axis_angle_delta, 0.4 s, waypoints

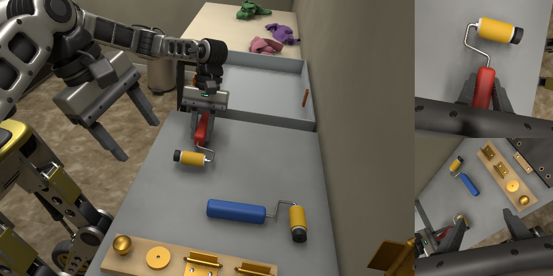R 417 -122 1079, 47 12 -88, -36 -88 -31, 69. L 474 154 893, 0 -39 -92, -100 -1 0, 28. Base. Camera 587 -510 1395, -11 79 -60, 98 19 7

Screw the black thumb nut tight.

right position: 0.0 0.0 0.0
left position: 0.1 0.1 -1.5; rotation: 0.93 -0.30 -0.21 0.4; gripper: 0.0
base: 0.0 0.0 0.0
